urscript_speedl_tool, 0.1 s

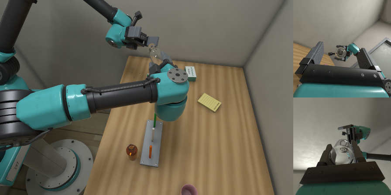R 49 416 467, -10 6 99, -66 74 -11, 48. L 5 396 582, 73 -39 -57, -66 -64 -40, 94. Camera 780, 1 80 60, 100 -1 0

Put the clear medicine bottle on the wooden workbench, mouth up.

speedl(in_tool([0.000, 0.000, 0.000, 0.00, 0.00, 0.00]), a=5) # right
rq_move(153) # right
speedl(in_tool([-0.028, 0.005, 0.026, 0.00, 0.00, 0.00]), a=5) # left
rq_move(0) # left
